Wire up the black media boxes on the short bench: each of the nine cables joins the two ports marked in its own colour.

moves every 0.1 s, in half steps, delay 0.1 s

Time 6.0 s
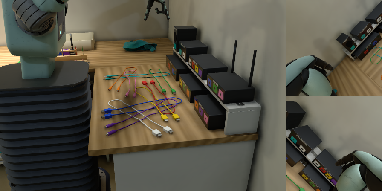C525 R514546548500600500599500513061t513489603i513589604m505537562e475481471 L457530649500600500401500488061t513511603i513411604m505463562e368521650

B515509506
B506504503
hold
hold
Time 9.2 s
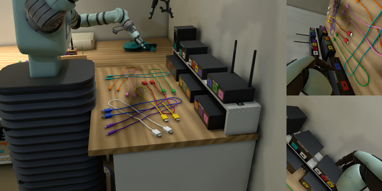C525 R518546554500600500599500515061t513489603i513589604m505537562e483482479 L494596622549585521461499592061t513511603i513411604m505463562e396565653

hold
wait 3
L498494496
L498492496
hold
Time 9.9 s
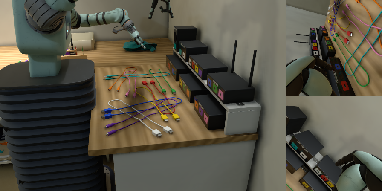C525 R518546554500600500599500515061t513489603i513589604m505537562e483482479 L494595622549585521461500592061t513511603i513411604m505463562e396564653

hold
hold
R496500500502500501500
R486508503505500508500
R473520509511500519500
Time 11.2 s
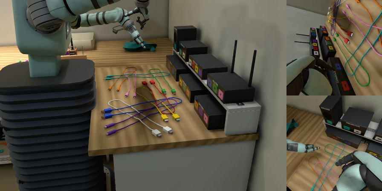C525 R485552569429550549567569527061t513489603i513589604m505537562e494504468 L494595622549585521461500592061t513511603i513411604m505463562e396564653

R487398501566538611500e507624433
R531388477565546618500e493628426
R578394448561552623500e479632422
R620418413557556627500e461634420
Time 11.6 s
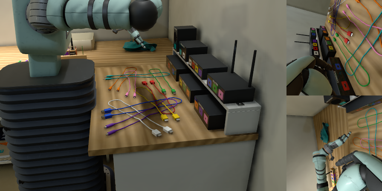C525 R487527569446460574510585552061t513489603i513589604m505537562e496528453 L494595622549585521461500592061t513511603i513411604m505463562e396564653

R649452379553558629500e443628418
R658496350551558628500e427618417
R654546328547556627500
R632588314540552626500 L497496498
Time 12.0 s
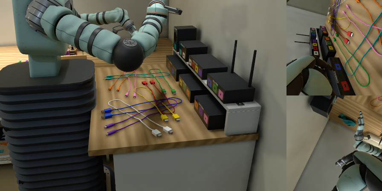C525 R523520542538426556472548583061t513489603i513589604m505537562e485553434 L494595622549585521461500592061t513511603i513411604m505463562e396564653

R597620308537550624500e390578427
R555640314532544616500e386562434
R515648329527538610500e386544441
R482644346522534602500e391524447
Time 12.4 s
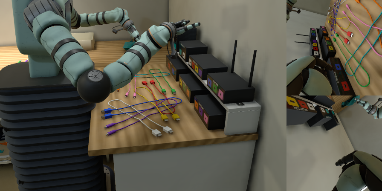C525 R544549501597484519481502598061t513489603i513589604m505537562e463569417 L494595622549585521461500592061t513511603i513411604m505463562e396564653

R461632365514530592500e404506453
R448616385506524583500e422490459
R440598404500516574500e437478464
R440578419497512564500e453470470
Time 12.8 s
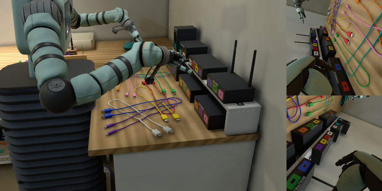C525 R535579472588547501504490599061t513489603i513589604m505537562e442570405 L494595622549585521461500592061t513511603i513411604m505463562e396564653

R442560432496508554500e465466473
R447544445496504547500e477464476
R454530456497502538500e486468481
R464518467496502528500e490474486
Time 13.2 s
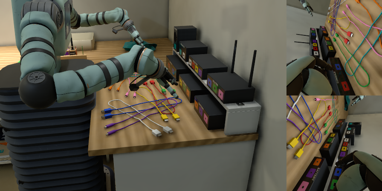C525 R523593458564577495512496599061t513489603i513589604m505537562e433563399 L494595622549585521461500592061t513511603i513411604m505463562e396564653

R475510477496500521500e497478491
R483504486499500513500e496488495
hold
R497498498499500502500
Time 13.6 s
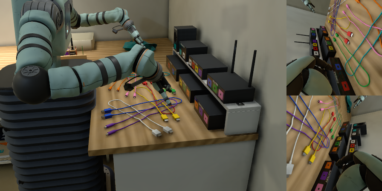C525 R518595454553585494512500599061t513489603i513589604m505537562e432559397 L494595622549585521461500592061t513511603i513411604m505463562e396564653

hold
R499498502
Rt500501500i500499500 Lt500499500i500501500
R504500524502510501500t500507501i500493501 L500502500t500493501i500507501
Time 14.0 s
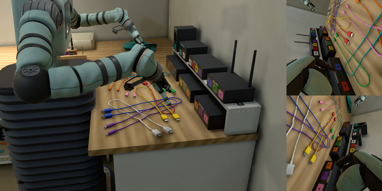C525 R518595454552585493512500599061t513490603i513589604m505537562e432559397 L494595622548585521461500592060t513510603i513411604m505463562e396564653

R509506553502522504500t500510499i500489496 L504506500500502500500t500490499i500511496
R513506572504530505500t500512494i500485489 L506508502t500488494i500515489
R514506578506532506500t500513487i500488487e551556542 L506508502t500487487i500512487
R514506582506534506500t500510488i500490491e555566555 L506510502498502499500t500490488i500510491
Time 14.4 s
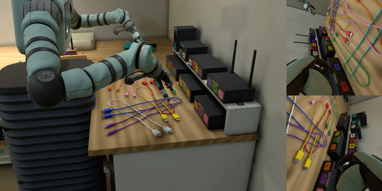C525 R520597465548587486529499596040t513502601i513572597m505537562e438563400 L496597622549585521462500592039t513498601i513428597m505463562e397565653

R514508582506534506500t500511492i501490497e558566566 L504508500t500489492i501510497
R514506585508536505500t500510497i501490499e556564576 L504508500500502500500t500490497i501510499
R514506585508536505500t501510499i501489500e554562587 L506508499t501490499i501511500
R515508584507536504500t501510500i500495500 L507510500t501490500i500505500
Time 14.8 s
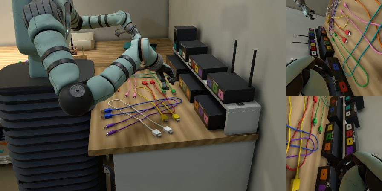C525 R523600484539590479554497584020t513515591i514560592m505537562e450577415 L497599622549585519463500593020t513485591i514440592m505463562e399567652

R514510585508536503500i501495500 L509514501501502498500i501505500
R514508585508534503500t501505500 L509514501t501495500
R514508582509534504500t500499499i501494498 L510514499500502500500t500501499i501506498
R514508582511536502500t500495500i500499500 L510514499500504500500t500505500i500501500
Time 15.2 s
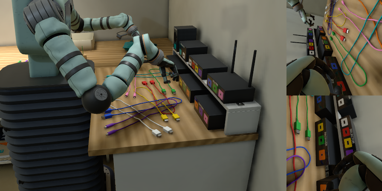C525 R526602503529592474574495567009t514524591i515554592m505536562e460588437 L500603622550585519464500593008t514476591i515446592m505464562e400569651

R514510582509534501500t500501500 L510514499t500499500
R514508582507534500500t501507497i501494497m500500499 L510514499500502500500t501493497i501506497m500500499
R514508582509534501500t500501500i500501500m500500501e520498598 L510514499500502500500t500500499i500499500m501500500
R514514582510534499500t500501500m500500501e533478578 L507512500500502500500t500499500m500500501
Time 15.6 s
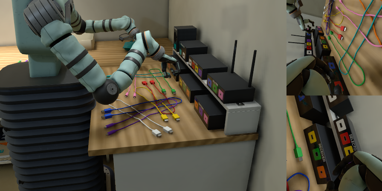C525 R529605522521594474589493544005t515526590i515550590m505536562e464593461 L502607623550585518466500594005t515474589i515450590m505464562e403572649

R514520578510534499500t500499501e535468568 L507510500
R513528565508528498500e521476563 L507508497500502500500
R508540550506522499500e506486554 L507508497
R504546534506516499500e501492536 L506508499
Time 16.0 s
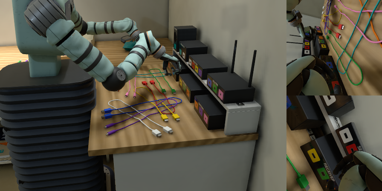C525 R532611538515595474597490522008t515525590i515554591m505536563e469588478 L504610623550585517468500595007t514475590i515446591m505464563e405574648

R503548521506510499500 L506506499501502498500
R501544510 L506508499
R500536500 L507508497500502500500
R499520497 L504504498
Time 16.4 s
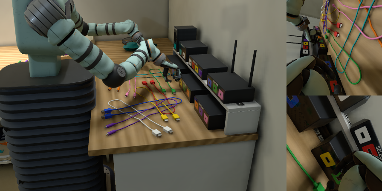C525 R532621543514596476598489515008t515525590i515554591m505536563e468587484 L506613623550585516469500595007t514475590i515446591m505464563e407575647

R499506497
hold
hold
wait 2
R499516494497502501500i499500500
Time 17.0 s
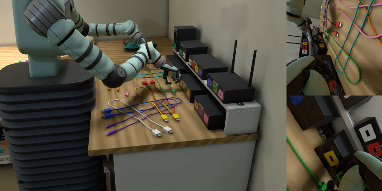C525 R532623543514596476598489515008t515525590i515554591m505536563e468587483 L506613623550585516469500595007t514475590i515446591m505464563e407576646

R499532494496502500500
R502540494494502501500
R502530497
R501522498
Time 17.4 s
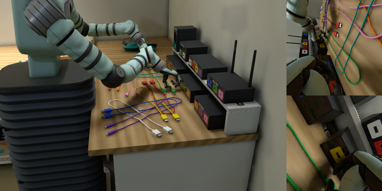C525 R532629542515595473598489515007t515525590i515553591m505536563e468588484 L506613623551585516469500595007t514475590i515446591m505464563e408576646

R501516498i499502501
R499508497
Ri499502501 L501498498
R502506497
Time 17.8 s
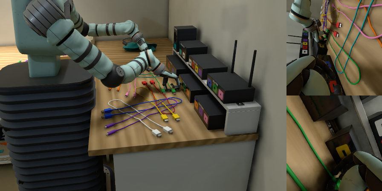C525 R532632542515595473598489514007t514526589i515554592m505536563e467588485 L506613623551585516469500595007t514475590i515446591m505464563e408576646

Rt501499502
Rt501501502i500497500
Rt501504502i501495500
Rt501504501i501494499
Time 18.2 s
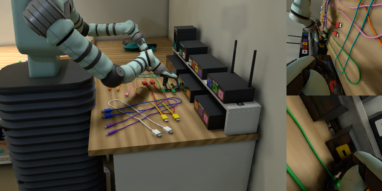C525 R532632542514595473598489515006t514526589i515552592m505536563e467588485 L506613623551585516469500595007t514475590i515446591m505464563e408576646

Ri501494500
Ri501495500
Ri500495500
Rt501502501
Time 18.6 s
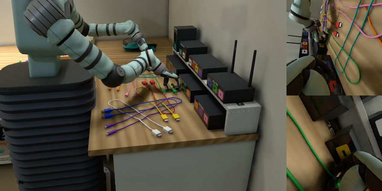C525 R533632542514595473598490514000t514529590i516547591m505536563e468587485 L507613623550585516469500595007t514475590i515446591m505464563e408576646

Rt501498501i499500500
Rt501503499i501496498m500500499
Rt502508496i502491495m500500497
R497504498t502512494i502488493
R498500499t502512495m500500497
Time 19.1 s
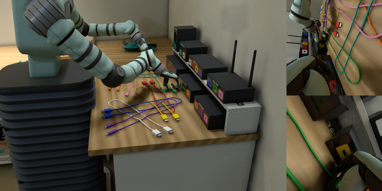C525 R533632542514595473598490514000t514530589i516545590m505536561e468588485 L507613623550585516469500595007t514475590i515446591m505464563e408576646

R498494499m500500497
R497484498i501489494
R497474498t502510496i501490495m500500497e508496495
R497468498t501506498i500493497
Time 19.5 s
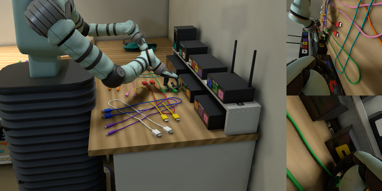C525 R533631542514595473598490514000t514532589i517544590m505536558e467588484 L507614623550585516469500595007t514475590i515446591m505464563e408576646

R498466499t501505499i500495498m500500497
R499478497i501494497
R498490499t502506498m500500498
Rm500501498
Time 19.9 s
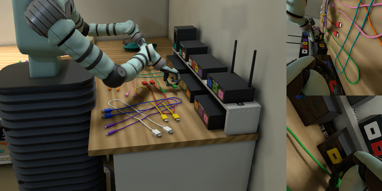C525 R532625542514595473598490514000t514530590i516544592m505536554e468587484 L507613623550585516469500595007t514475590i515446591m505464563e407576646

hold
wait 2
R498496496
hold
R498496496
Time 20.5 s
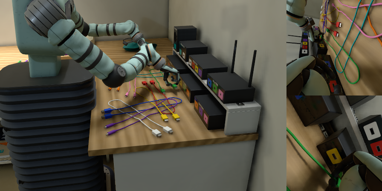C525 R532625542514595473598490514000t514530590i516544592m505537553e468587484 L507613623550585516469500595007t514475590i515446591m505464563e408576646

hold
hold
R471480493500496500500
R445466486500490500500
R447470468500470500500t502507497i502493496
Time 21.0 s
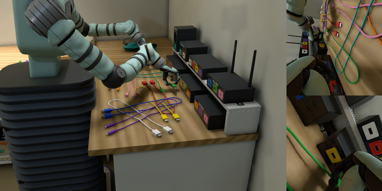C525 R530624542514595473598490516000t514530590i516544592m505537553e467589483 L507614623550585516469500595007t514475590i515446591m505464563e408576646

R460478455499448502500t502509496i502492495e502508397
R472488451498438503500t502510495i501490494e517488380
R481496452500436504500t502511494i500490493e522472381
R484498454500436504500t502512493i502488492e523458386
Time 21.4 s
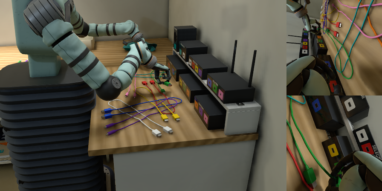C525 R521619534522595478588490547000t514531590i516544592m505537553e466591463 L506613623551585516469500595007t514475590i515446591m505464563e408576646

R489498457498436503500t503513492i503487491
R492502464499436502500t503513493
R496504473499434502500
R505508489498434503500
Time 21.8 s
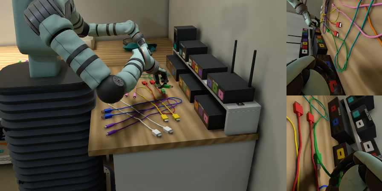C525 R519620525528595489556493583000t514531589i516544591m505537553e471581441 L507613623550585516469500595007t514475590i515446591m505464563e407576646

R515512507500436504500
R531514529501442503500
R544516543502450501500
R545510534503470499500
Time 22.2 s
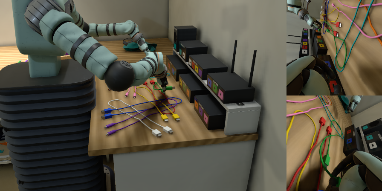C525 R523623528529596502512495599000t514531589i516544591m505537553e480568438 L507613623550585516469500595007t514475590i515446591m505464563e408576646

R539502518501488498500
R523498505501496498500
hold
Rt502511495i502489493
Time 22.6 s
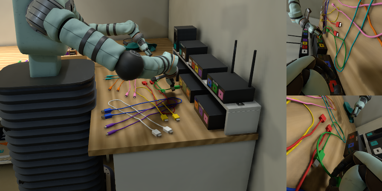C525 R531625533529596507497494600000t514531589i516544591m505537553e485565446 L507614623550585516469500595007t514475590i515446591m505464563e407576646

Rt502507497i502493496
Rt502506498i501494497
hold
hold
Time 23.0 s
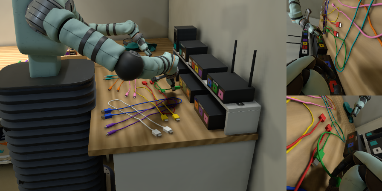C525 R531625533529596507498494600000t514531590i516544592m505537553e485565446 L507613623550585516469500595007t514475590i515446591m505464563e407576646

R500500500502502504500
R501502503503504507500
R499500502502502504500
R498498499
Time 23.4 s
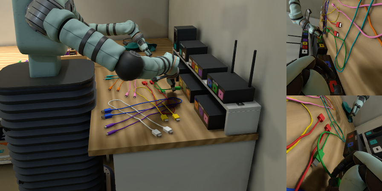C525 R531626534526596507499493600000t514531590i516544592m505537553e485565447 L507613623550585516469500595007t514475590i515446591m505464563e407576646

hold
hold
R503494499
R504492500
R504494500
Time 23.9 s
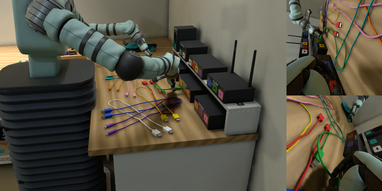C525 R532626534526596508499492600000t514531590i516544592m505537553e485565448 L507613623550585516469500595007t514475590i515446591m505464563e407576646

hold
R503496499
R506496499
R506496499
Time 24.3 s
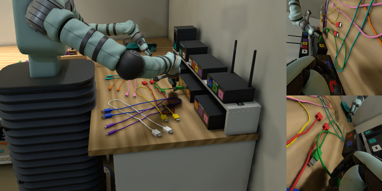C525 R533625534526596508499492600000t514531590i516544592m505537553e486565448 L507613623550585516469500595007t514475590i515446591m505464563e407576646

R508498498
R511498498i501493495
R513498499t501509496i502491495
R510498499t501510495i502490494
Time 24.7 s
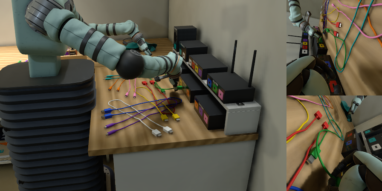C525 R534625534526596508499492600000t515531590i516544592m505537553e486565449 L506613623551585516469500595007t514475590i515446591m505464563e407576646

Rt501512494i502489493
Rt502513493i503488492
Rt502514492i503487491
R505496496
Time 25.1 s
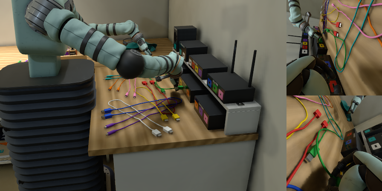C525 R535625535526596508499492600000t515531590i516544592m505537553e486565450 L506613623550585516469500595007t514475590i515446591m505464563e408576646

R508498495
R513500494
R516498494
R518496495
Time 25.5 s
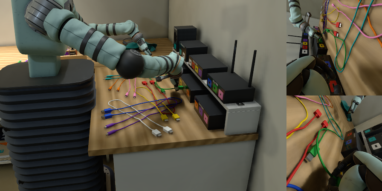C525 R535626535526596508499492600000t515531590i516543591m505537553e486566451 L506613623551585516469500595007t514475590i515446591m505464563e408576646

R518498495
R512498496
R506496494
R503496495
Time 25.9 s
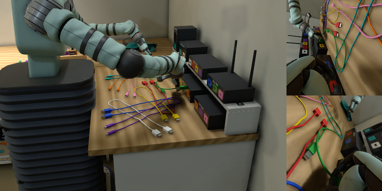C525 R537626535526596508499492600000t515531590i516543591m505537553e486566451 L506613623551585516469500595007t514475590i515446591m505464563e408576646

R502498497
hold
hold
hold
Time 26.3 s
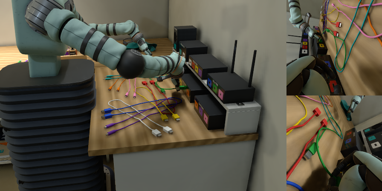C525 R536626535526596508499492600000t515531590i516543591m505537553e486566451 L507613623550585516469500595007t514475590i515446591m505464563e408576646

Rt501512494i502489493m500500501
Rt501505497i501497497m500499504
Rt500497500i499507500m500499508
Rt499494501i498510501m500500507
Rt499493501i498510501m500500505
Ri498509501
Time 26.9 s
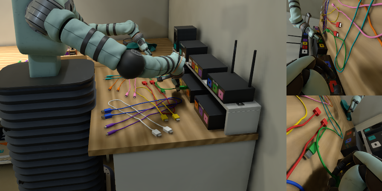C525 R537626534526596508499492600001t515529590i516548590m505536559e486566451 L507613623550585516469500595007t514475590i515446591m505464563e408576646

Rt500498500i498508501m500500502
Ri499504501
Rt500501500i500499500
Ri500497500
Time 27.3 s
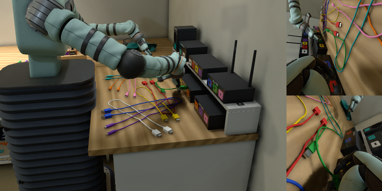C525 R537626534526596508499492600010t514524590i514557591m505536562e486566451 L507614623550585516469500595007t514475590i515446591m505464563e408576646

R483482496
R461460494i500498500
R445454474500512500500
R435466446502530501500
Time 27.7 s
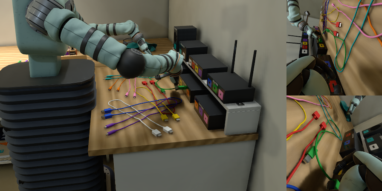C525 R533622534526596508499492600008t514525590i515555591m505536562e486563447 L507614623550585516469500595007t514475590i515446591m505464563e407576646

R446478425502548501500
R476488411502560501500
R498494404503568499500
R506496402503570499500
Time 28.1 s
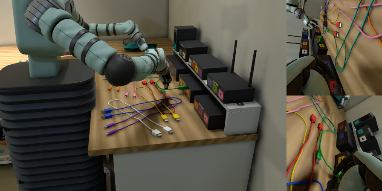C525 R524617519527596500532491594007t514525590i515554591m505536562e478564430 L506613623551585516469500595007t514475590i515446591m505464563e407576646

R508496403500570500500
R508498403500570500500
R508502406498568499500
R507506412498564499500
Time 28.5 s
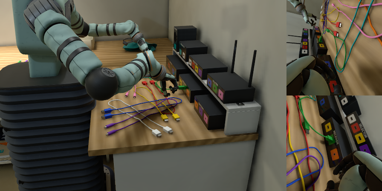C525 R526616497524596488575490565007t514525590i515554591m505536562e466570421 L507613623550585516469500595007t514475590i515446591m505464563e408576646

R504516431498550499500
R502530461498530499500
R499530483498514499500
R499514494
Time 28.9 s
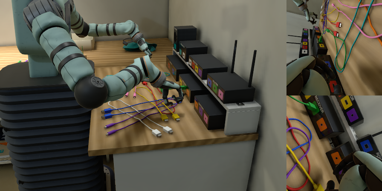C525 R527620483518596480593490534007t514525590i515554591m505536562e460575419 L507613623550585516469500595007t514475590i515446591m505464563e408576646

hold
hold
R498514499500510500500t500501500i500498500
R498530499502518501500
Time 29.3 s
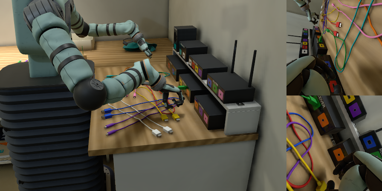C525 R527622482518596479594489533007t514525590i515554591m505536562e459576420 L507613623550585516469500595007t514475590i515446591m505464563e408576646

R497534501502516501500t501505498i501494498m500500498
R497528501500510500500t500500499i500499500m500501500
R498522499t501505498i501495498m500500499
R498516499t500499501i500502501m500500501
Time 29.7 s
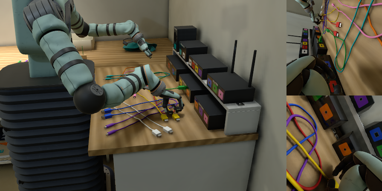C525 R527630482515596478597490522003t515528589i515550591m505537561e457582424 L507613623550585516469500595007t514475590i515446591m505464563e408576646

hold
hold
R498498499
Rt500498501
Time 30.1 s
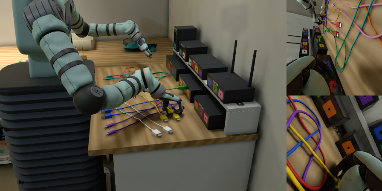C525 R527632482515596478597490522003t515528589i515552591m505537562e457582425 L507613623550585516469500595007t514475590i515446591m505464563e408576646

Rt500501501i500497500
Rt500504501i500495500
hold
Ri501495500
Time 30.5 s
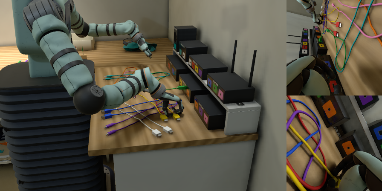C525 R527632482515596478597490522001t515529590i515550592m505537562e457582425 L507613623550585516469500595007t514475590i515446591m505464563e408576646

Rt500503500i501495500
Rt500501499i500497498
Rt501507496i501492495m500500498
Rt502512493i503488492m500500497
